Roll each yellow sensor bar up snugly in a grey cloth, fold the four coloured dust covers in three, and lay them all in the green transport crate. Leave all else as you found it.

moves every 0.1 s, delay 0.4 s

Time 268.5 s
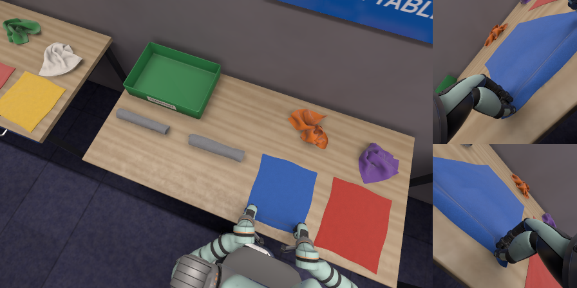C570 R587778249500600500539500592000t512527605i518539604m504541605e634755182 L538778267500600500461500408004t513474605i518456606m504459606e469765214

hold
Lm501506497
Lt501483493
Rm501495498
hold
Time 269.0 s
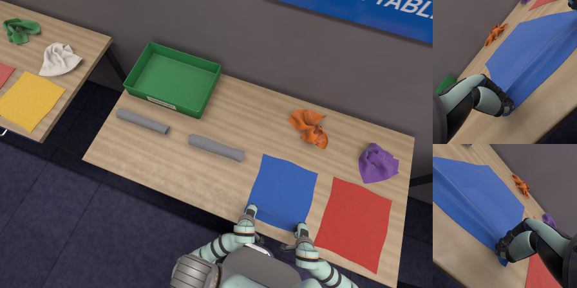C570 R587778249500600500539500592000t512531604i519535603m503541605e634755182 L538778267500600500461500408000t513468605i515461604m503458605e469765214

hold
hold
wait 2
R500499499 L499499500
R501497500499501499500 L499497501500501500500
R501494501t502515494 L500494502e501501505
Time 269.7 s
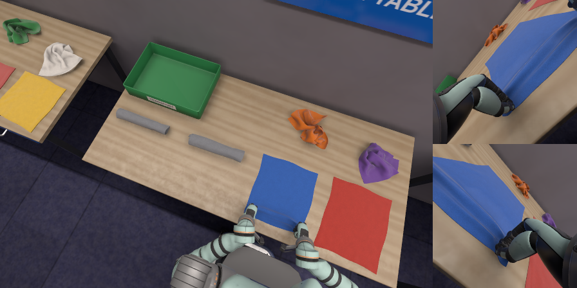C570 R587778249500600500539500592000t512531604i518535603m504541605e634755182 L538778267500600501461501408000t513468604i515461604m503458605e469765214

R501492501500500500500 L500492503e503501508
R501490501 L500491503499500500500t503484494e505501509
R501490502499500500500 L501490502498500500500e508501509
R501491503498500501500 L502490503498500501500e511502508
R502492504497500501500 L501492504498500501500m500502499e512501508
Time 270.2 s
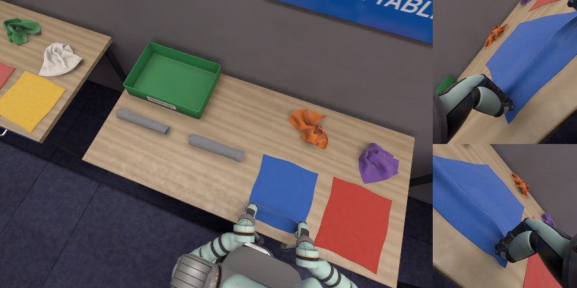C570 R587777249501600499540501592000t512531604i518535603m504541605e632756183 L538777268500600500460500408000t512467604i515461604m503462604e469765215

R501492504498500501500 L501493503498500501500e509501508
R500494502498500501500 L501495502498500501500t502487495i502507497m500501499e507500507
R500496501499500500500 L500496501t501496499i503500500m500498501e504500505
R500498500 Lt501498499i503500500
Li501500500
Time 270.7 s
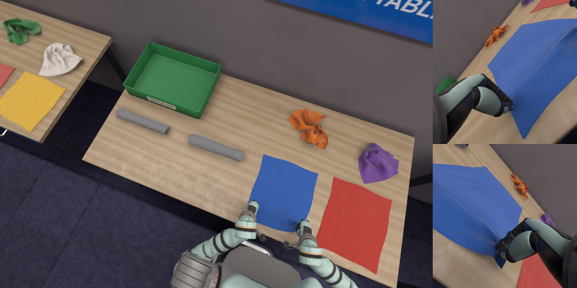C570 R588772251499600496540504592000t512531604i518535603m504541605e630757185 L539772270499600497460497408000t512467604i515461604m503462604e475766220

L500499499
hold
hold
L500499499t500497499i500502499
R500499500
Lt501497499
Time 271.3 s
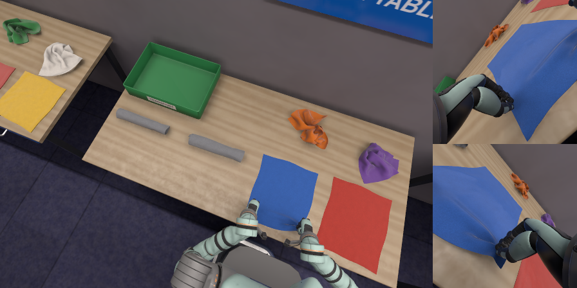C570 R588771252498600495540505592000t512531604i518535603m504541605e629757186 L539771271498600495460495408000t512467604i518458605m503460605e476766221

hold
Lt501496500i499503500
R499499499
L500499498t500498500i499501500m500498500
L500499496501500500500t500505500i500493501m500491501e494499503
L499499493502500499500t500512500i501485501m500486501e489498504
L498500491502500499500t500514500i501482501m500483501e487498500
L498501491502500499500i500486499m500488500e489499497
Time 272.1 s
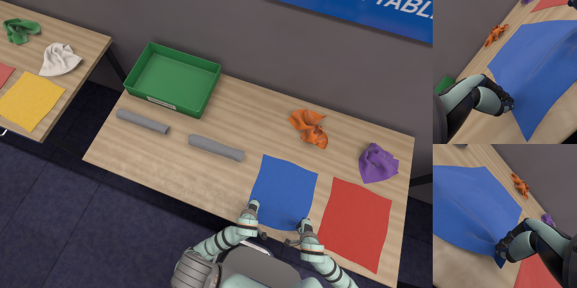C570 R589771252499600495540505592000t512531604i518535603m504541605e629757186 L539771271498600495460495408000t513467605i518459605m503460605e476766221

L498501492502500499500e490499497
L498502492501500499500e491499497
L498504493
L498504495
L498503496
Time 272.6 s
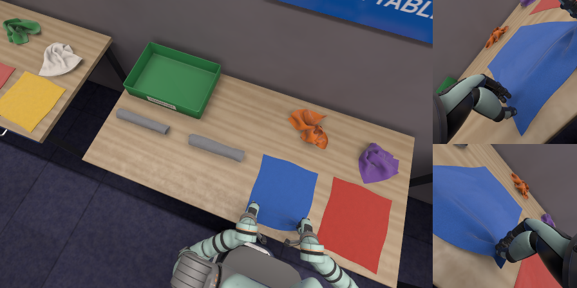C570 R588771252499600495540505592000t512531604i518535603m504541605e629757186 L539772267499600499460499408026t512480605i518442606m503442606e470766221

L498502497
hold
hold
hold
hold
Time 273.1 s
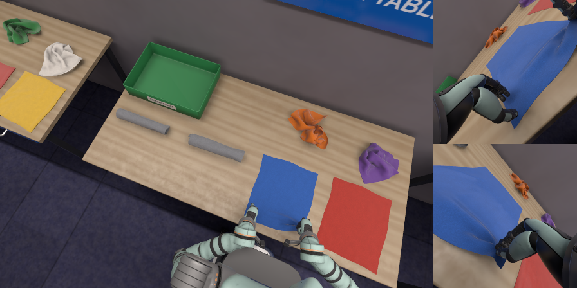C570 R588771252498600495540505592000t512531604i518535603m504541605e629757186 L538774264500600500460500408028t512481604i518440606m503441605e467765220

hold
L500503499
L500506499501500500500
L499507500
L499507500
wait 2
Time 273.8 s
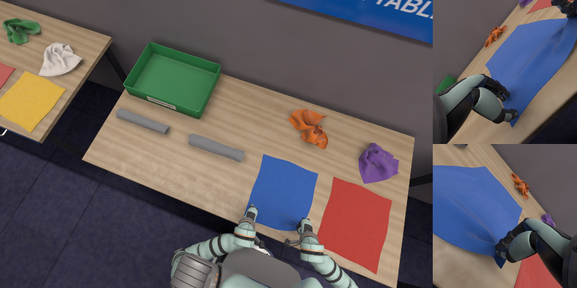C570 R588771252498600495540505592000t512531604i518535603m504541605e629757186 L538776264500600500460500408029t512481604i518440606m503441605e465765220

L500501499
Lt501500500i500501500
Lm501499500
hold
Lt501497500i500504500m500503500
L500501500t501495500i500506500m500505500
L501501502
L501501502t500496500i500506500m500505500
L501501502t500496500i500506500m500505500
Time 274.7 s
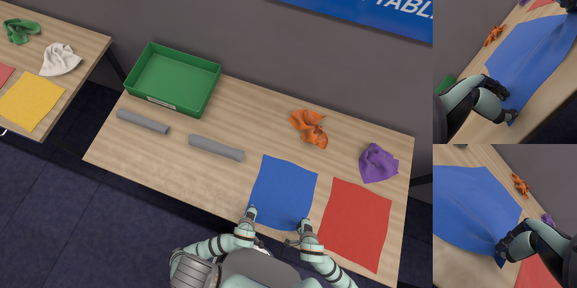C570 R588771252499600495540505592000t512531604i518535603m504541605e629757186 L538778264500600500461500408028t512481604i518441606m504441605e464764221

L501501503t500496500i500506500m500505500
L501501503t500496500i500507500m500505500
L501501502t500495500i500507500m500505500
L500501502t500495500i500507500m500505500
Lt500495500i500507499m500505500
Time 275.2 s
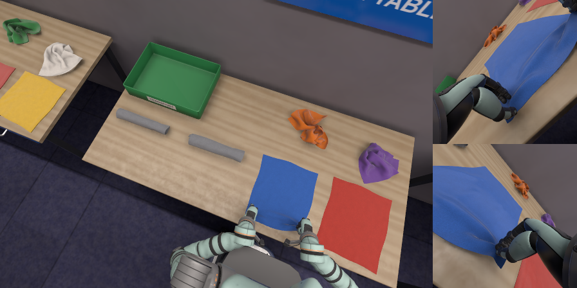C570 R588771252498600495540505592000t512531604i518535603m504541605e629757186 L538778266500600500461500408015t513476605i518449606m504448605e465764222

Lt500494500i500507498m500505500
L500502499t500493499i500506498m500505500
Lt500496500m500505500
L499502500t500498499m500505500
Lt501491498m500502499
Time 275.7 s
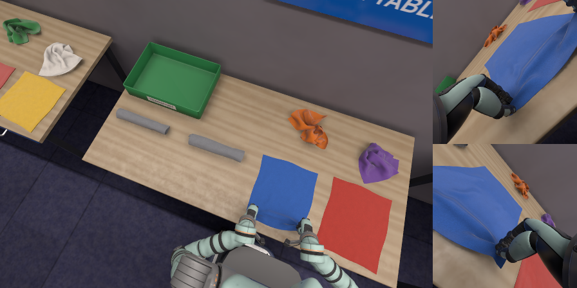C570 R588771252498600495540505592000t512531604i518535603m504541605e629757186 L539778267500600500461500408003t513473605i518458605m504456605e465765223

Lt502484495i499508497m500503498
Lt502478492i498511495m500504497
hold
Lm501505497
hold
L499500500
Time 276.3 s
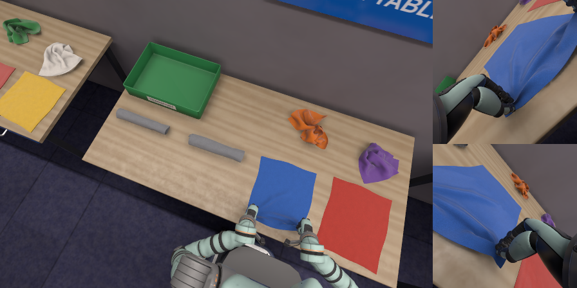C570 R588771252498600495540505592000t512531604i518535603m504541605e629757186 L539778267500600500461500408000t513471605i519459605m503460605e465765223

L499498501
L500495501
L500492501
L500490502500499500500
L501490503499499501500
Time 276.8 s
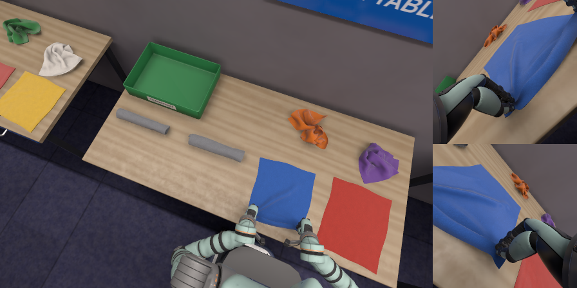C570 R589771252498600495540505592000t512531604i518535603m504541605e629757186 L539778267500600500461500408000t512469605i520460605m504459605e466765223

L502491503498500501500e512502503
L502491503498500501500e510501507
L501492503498500501500e509501507
L500494502498500501500e508501506
L500496501e505501505
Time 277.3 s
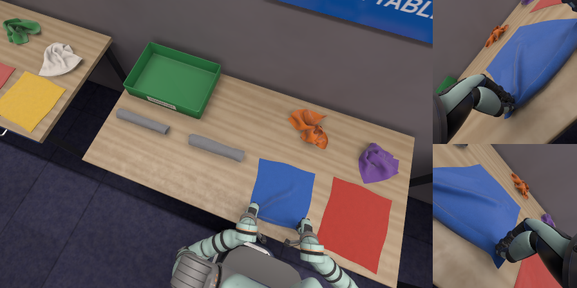C570 R588771252498600495540505592000t512531604i518535603m504541605e629757186 L539774269499600498461498408000t512468605i520460605m504459605e471766223

hold
hold
hold
Le496498508
Le486494526
